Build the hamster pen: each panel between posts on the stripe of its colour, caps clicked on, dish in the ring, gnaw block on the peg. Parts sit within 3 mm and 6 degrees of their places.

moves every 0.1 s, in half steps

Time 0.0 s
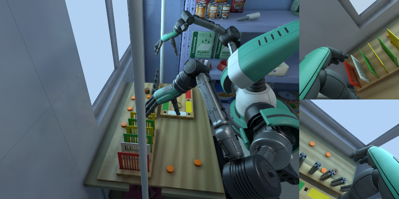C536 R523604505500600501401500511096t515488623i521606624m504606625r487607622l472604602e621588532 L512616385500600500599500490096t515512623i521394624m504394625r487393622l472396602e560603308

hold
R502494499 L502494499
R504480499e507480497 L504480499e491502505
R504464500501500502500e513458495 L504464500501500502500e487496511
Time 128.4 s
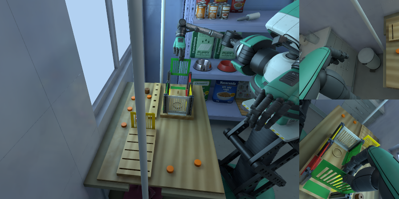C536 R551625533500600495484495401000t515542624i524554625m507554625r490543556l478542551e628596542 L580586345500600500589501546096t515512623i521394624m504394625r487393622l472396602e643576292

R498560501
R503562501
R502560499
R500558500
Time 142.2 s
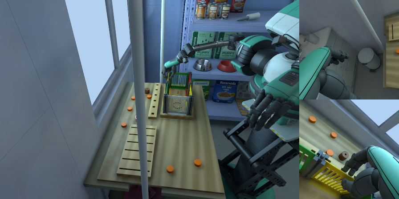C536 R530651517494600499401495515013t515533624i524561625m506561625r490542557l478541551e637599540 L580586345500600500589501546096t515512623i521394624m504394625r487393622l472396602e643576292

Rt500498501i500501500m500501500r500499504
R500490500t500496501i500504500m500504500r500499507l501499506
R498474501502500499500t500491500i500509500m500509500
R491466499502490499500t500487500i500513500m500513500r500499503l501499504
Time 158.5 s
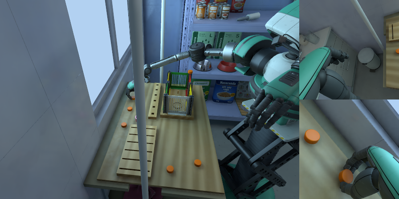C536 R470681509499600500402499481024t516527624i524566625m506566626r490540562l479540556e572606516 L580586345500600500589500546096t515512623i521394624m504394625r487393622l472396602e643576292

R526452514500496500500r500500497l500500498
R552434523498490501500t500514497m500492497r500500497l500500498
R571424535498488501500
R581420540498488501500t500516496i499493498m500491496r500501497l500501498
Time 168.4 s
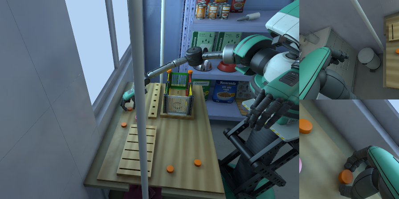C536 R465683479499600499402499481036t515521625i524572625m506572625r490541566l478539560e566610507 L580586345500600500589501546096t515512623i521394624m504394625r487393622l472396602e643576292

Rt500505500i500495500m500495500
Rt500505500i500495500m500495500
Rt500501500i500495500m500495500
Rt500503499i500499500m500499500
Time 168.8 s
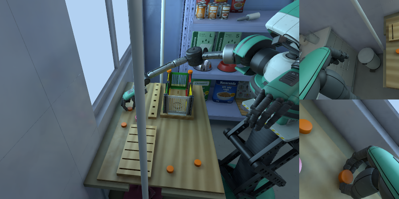C536 R465683479499600499402499481027t515525625i524566626m506566626r490541566l478539560e566610507 L580586345500600500589501546096t515512623i521394624m504394625r487393622l472396602e643576292

Rt500510498i499497499m500498499r500500499l501500499
Rt501516496i499496498m500496498r500500497l501500497
Rt501516496i499493498m500494497
R503496501t501515496i499492498m500492497r500500497l501500497
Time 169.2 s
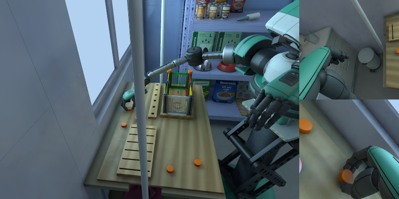C536 R465683479499600499402499481024t515528624i524567625m506567625r490540564l479539557e566610507 L580586345500600500589501546096t515512623i521394624m504394625r487393622l472396602e643576292

R507482502r500500497l501501497
R515464505r500500497
R538444516r500500497l500500498
R560428524r500500497l500500498
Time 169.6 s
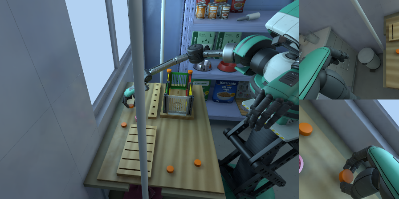C536 R470676480499600499402499481024t515528624i524566625m506567625r490540560l479540554e570606514 L580586345500600500589500546096t515512623i521394624m504394625r487393622l472396602e643576292

R576422531
R580420532
R583420533r500501498l500501499
R585424532499500498500
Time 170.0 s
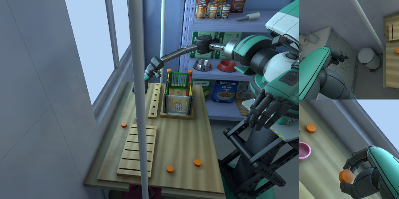C536 R484661486498600499402498481024t515528624i524566625m506567625r490540558l479540552e585597529 L580586345500600500589500546096t515512623i521394624m504394625r487393622l472396602e643576292

R586426534
R587428533r499501499l500501499
R593436536497500499500
R598448538e604478533
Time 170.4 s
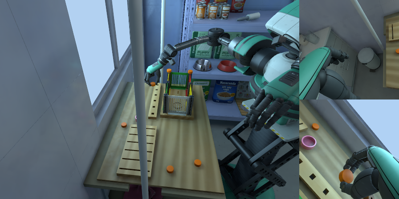C536 R503645492498600499402498481024t515528624i524566625m506567625r490542557l478541551e604589539 L580586345500600500589500546096t515512623i521394624m504394625r487393622l472396602e643576292

R600464537r500502499e607484524
R594482535e601484513
R567500526
R537510514
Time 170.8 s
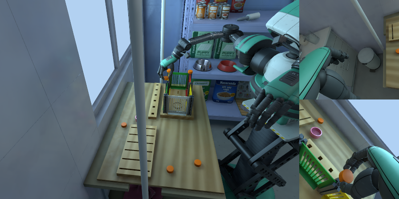C536 R525639500498600498402498482024t515528624i524566625m506567625r490543556l478541551e625586542 L580586345500600500589501546096t515512623i521394624m504394625r487393622l472396602e643576292

R515508505500498500500
R503504503500500500500
hold
hold
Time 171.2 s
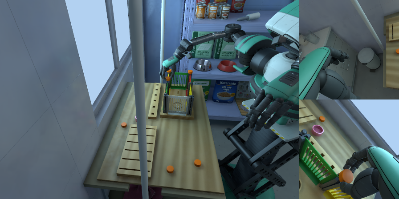C536 R527641500498600498402498481024t515528624i524566625m506567625r490543556l478541551e627586542 L580586345500600500589501546096t515512623i521394624m504394625r487393622l472396602e643576292

hold
R500504500
R500510500
R501512502
R501510502
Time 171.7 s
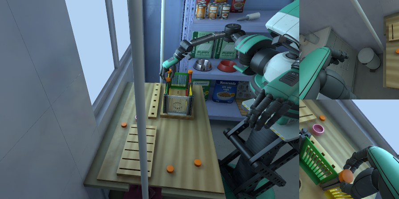C536 R527642500498600498402498481024t515528624i524566625m506567625r490543556l478541551e627585542 L580586345500600500589501546096t515512623i521394624m504394625r487393622l472396602e643576292

R500510500
R502512499
R502510499t501510498i499494499m499494498
R500504500
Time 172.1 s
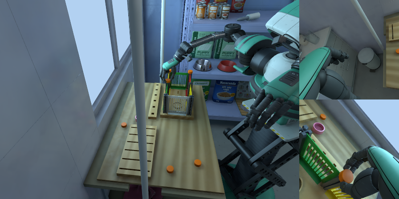C536 R527644500498600498402498481024t515528624i524566625m506567625r490543556l478541551e627585542 L580586345500600500589501546096t515512623i521394624m504394625r487393622l472396602e643576292

hold
hold
Rt500507498i500497499m500497499
R500500500t500501500i500499500m500499500
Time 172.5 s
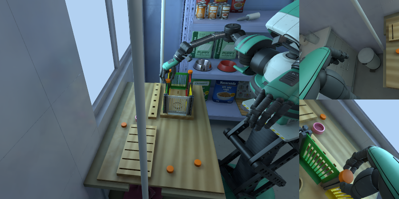C536 R527645500498600498402498481025t516526625i524566626m506566625r490543556l478541551e627585542 L580586345500600500589501546096t515512623i521394624m504394625r487393622l472396602e643576292

Rt500499500i500501500m500501500
R500498500t500499500i500502500m500502500
Rt500498500i500502500m500502500
Rt500498500i500503500m500503500
R500496500t500493500i500507500m500507500r500498502l500499501
R500490500t500492500i500509500m500508500r500499504l500499503
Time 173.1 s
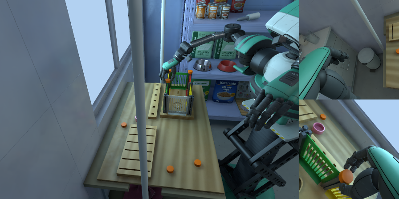C536 R527644500498600498402498481034t515522625i524571626m506571625r490543556l478541551e627585542 L580586345500600500589501546096t515512623i521394624m504394625r487393622l472396602e643576292

R497482499r500498507l501497504
R495476498m501503500l501499505
R485478495r500500504
R474486493501500497500r500500502l500500502
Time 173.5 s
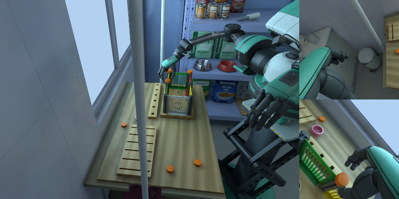C536 R526640500498600498402498481046t515516625i524578626m506577625r490541563l479539556e625585542 L580586345500600500589501546096t515512623i521394624m504394625r487393622l472396602e643576292

R467494493r500500502l500500502
R469502492501500497500
R481502494l500500502
Rr500499501
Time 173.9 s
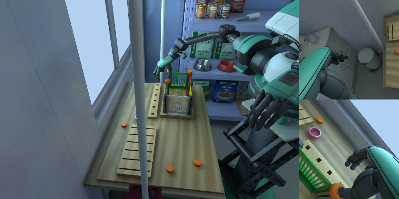C536 R520640499500600499402500481047t515516625i524578626m507577625r490541565l479539559e618587541 L580586345500600500589501546096t515512623i521394624m504394625r487393622l472396602e643576292

hold
hold
hold
hold
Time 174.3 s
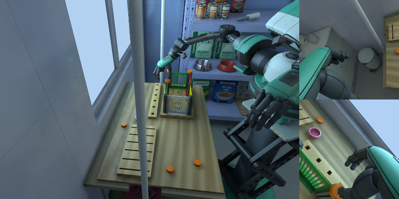C536 R520640499500600499402500481047t515516625i524578626m507577625r490540566l478539559e618587541 L580586345500600500589501546096t515512623i521394624m504394625r487393622l472396602e643576292

R498508501
R498516501
R497518499
R499522498t499501500
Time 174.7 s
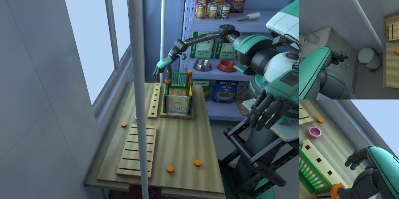C536 R519641498500600499402500481048t515515625i524578626m507577625r490540566l478539559e617587541 L580586345499600500589501546096t515512623i521394624m504394625r487393622l472396602e643576292

R498526501
R499530503t500502500
hold
hold
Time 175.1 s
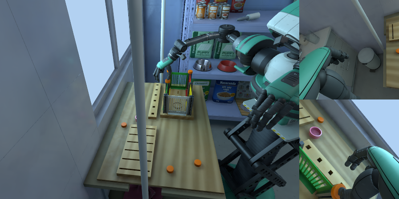C536 R519641498501600499402501481047t514515624i524578626m507577625r490540566l478539559e617587541 L581586345499600500589501546096t515512623i521394624m504394625r487393622l472396602e643576292

hold
R500514504t501503500
R498500505
R494482502
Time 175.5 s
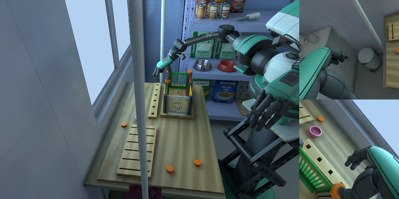C536 R519641499502600499402501481046t515517624i524578626m507577625r490540566l478539559e617587541 L580586345500600500589501546096t515512623i521394624m504394625r487393622l472396602e643576292

R489468493500498504500t501502501
R471476468501494504500t500500501
R449496444501492502500t500499500
R433520429500488500500
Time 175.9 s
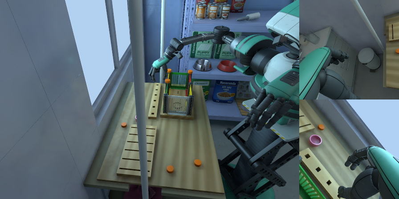C536 R511638491500600499403500477045t515517625i524578626m507577625r490540566l478539559e609588540 L580586345499600500589501546096t515512623i521394624m504394625r487393622l472396602e643576292

R424536424500486500500
R424546422501486502500
R426548423499488503500
R428548422499488503500
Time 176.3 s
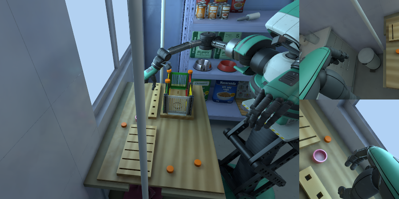C536 R494648475500600499406500467046t515517624i524578626m507577625r490540566l478539559e588594531 L580586345500600500589501546096t515512623i521394624m504394625r487393622l472396602e643576292

R428550422501488502500e416526436
R426552423501486502500e422524429
R425552426501486502500e428526422
R427556425501488502500
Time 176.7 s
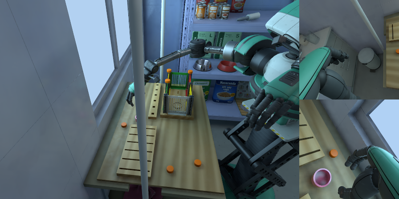C536 R479658460501600500409500458046t515517624i524578626m507577625r490540566l478539559e571600516 L580586345499600500589501546096t515512623i521394624m504394625r487393622l472396602e643576292

R429556424499488503500
R432558427499488503500
R437560434501490502500
R454554453501492502500
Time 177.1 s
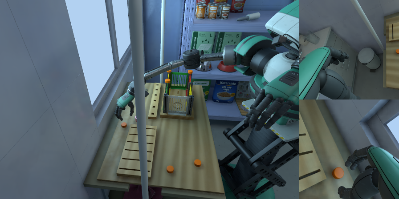C536 R464670445501600500413500451046t515517624i524578626m507577625r490540566l478539559e558608493 L580586345500600500589501546096t515512623i521394624m504394625r487393622l472396602e643576292

R473544474
R488524492
R496506500
hold
